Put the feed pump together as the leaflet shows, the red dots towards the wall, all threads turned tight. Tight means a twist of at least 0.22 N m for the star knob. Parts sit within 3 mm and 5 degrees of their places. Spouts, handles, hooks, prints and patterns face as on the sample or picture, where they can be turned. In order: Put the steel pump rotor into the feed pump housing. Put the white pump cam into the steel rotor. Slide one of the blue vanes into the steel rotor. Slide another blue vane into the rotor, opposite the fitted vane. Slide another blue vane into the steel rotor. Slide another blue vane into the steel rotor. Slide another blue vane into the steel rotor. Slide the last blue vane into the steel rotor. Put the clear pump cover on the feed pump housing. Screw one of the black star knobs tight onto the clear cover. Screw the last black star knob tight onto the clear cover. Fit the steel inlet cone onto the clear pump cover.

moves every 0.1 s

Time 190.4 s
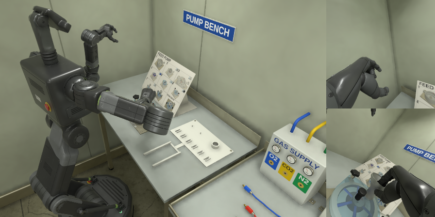C536 R478689535510577563512437576000t517530624i525545624m506544624r490543556l478542551e496635420 L429619604552564557514559420034t515487624i515419626m506457574r490459566l479461560e385674582

hold
hold
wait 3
Rt501527489m498486489
hold
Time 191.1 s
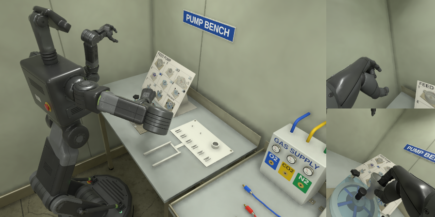C536 R478689535510577562512437577000t517530624i525545624m506545624r490543556l478542551e496634420 L429619604552564557514559420034t515487624i515419626m506457574r490459566l479461560e385674582

hold
hold
hold
Re502495503
Re503491508
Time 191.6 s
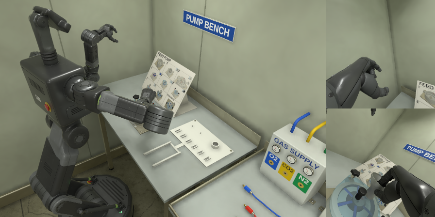C536 R479689535510577562512437577000t517530624i524545624m506545623r490543556l478542551e496634420 L429619604552564557514559420034t515487624i515419626m506457574r490459566l479461560e385674582

Re504489508
Rt501514496i498496499m499493496
Rt500501500i500501500m500499500
Rt500499500m500501500
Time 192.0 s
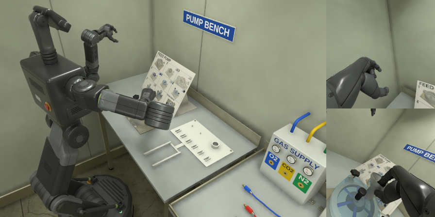C536 R479689535510577562512437576002t517529624i524545624m507545624r490543556l478542551e497631422 L429620604552564557514559420034t515487624i515419626m506457574r490459566l479461560e385674582

Rt500499500i501502501m499502500
Rt500499499i501503501m500502499
Rt500499499i501505501m500503499
Rt499493499i501514500m500514500r500498504l500500502
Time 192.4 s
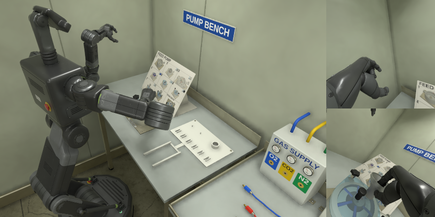C536 R479689535510577562512437576006t517527623i524546624m506549623r490543556l478542551e497631422 L429619604552564557514559420034t515487624i515419626m506457574r490459566l479461560e385674582

Rt499489500i501527499m500521501r500499503l500499503
Rt499486501i499533498m500523502r500498507l501497504
Rt499490501i500521500m500517501r500500504l501498505
Rt499496501i499508502r500500504l500500503
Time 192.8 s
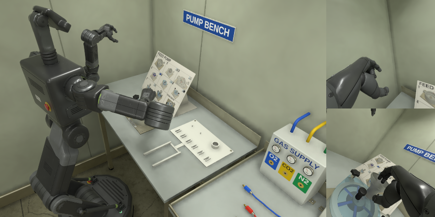C536 R478689535510577562512437577048t515513624i524578624m506574625r490541562l479539556e497631422 L429619604552564557514559420034t515487624i515419626m506457574r490459566l479461560e385674582

Rt500501500i499499501m500504500r500500502l500500503
Rt500503500r500500502
Rt500504500i500499500
Rr500500502l501500501
Rr500499501l501500501
hold
Rr500499501
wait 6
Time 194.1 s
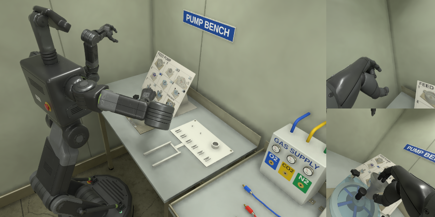C536 R478689535510577562512437577044t515517624i524577625m506576625r490540566l479539559e497631422 L429619604552564557514559420034t515487624i515419626m506457574r490459566l479461560e385674582

R498496499
R498491496
R497487493
R497485492
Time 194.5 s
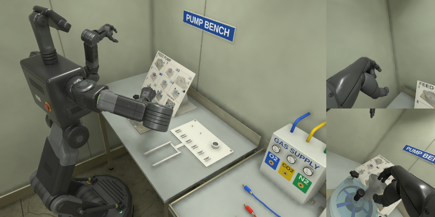C536 R478686533510577562512437577044t515517624i524577625m506576625r490540566l479539559e496630419 L429619604552564557514559420034t515487624i515419626m506457574r490459566l479461560e385674582

R497481492
R498476492
R498472491
R497468491
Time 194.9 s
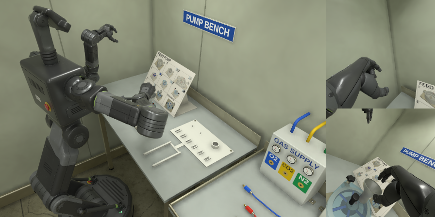C536 R478676529510578562512437577044t515517624i524577625m506576625r490540566l479539559e491629411 L429619604552564557514559420034t515487624i515419626m506457574r490459566l479461560e385674582

R497471492501499500500
R497478494503498500500
R498487496503498500500
R498494499502499500500
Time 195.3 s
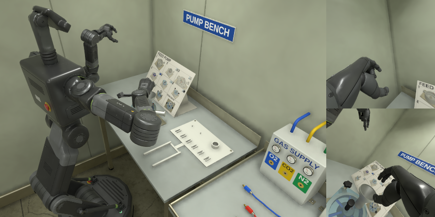C536 R477669527509576565510434575044t515517624i524577625m506576625r490540566l479539559e486631403 L429619604552564557514559420034t515487624i515419626m506457574r490459566l479461560e385674582

R499498501
hold
hold
hold
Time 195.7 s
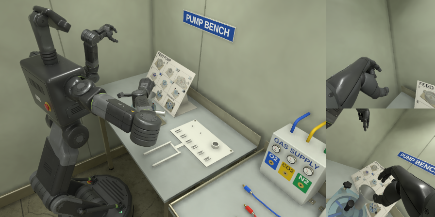C536 R477669527509575565510434575044t515517624i524577625m506576625r490540566l479539559e486631403 L429619604552564557514559420034t515487624i515419626m506457574r490459566l479461560e385674582

hold
hold
hold
hold
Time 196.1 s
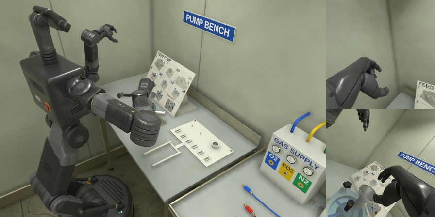C536 R477669527509575565510434575044t515517624i524577625m506576625r490540566l479539559e486631403 L429619604552564557514559420034t515487624i515419626m506457574r490459566l479461560e385674582

hold
hold
hold
hold
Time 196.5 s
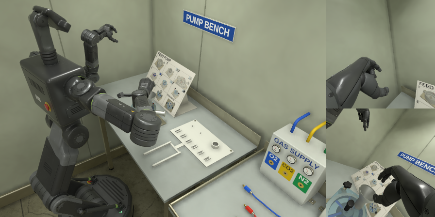C536 R477669527509575565510434575044t515517624i524577625m506576625r490540566l479539559e486631403 L429619604552564557514559420034t515487624i515419626m506457574r490459566l479461560e385674582

done
